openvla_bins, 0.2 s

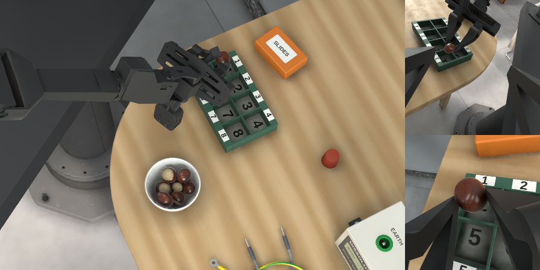R 32 -139 1290, 48 -28 83, 77 59 -24, 26. L 53 -352 1223, -27 96 4, -96 -27 3, 66. Camera 1199, 3 -38 -92

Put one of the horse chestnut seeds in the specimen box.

129 128 130 128 130 125 87 128 128 128 128 128 128 255
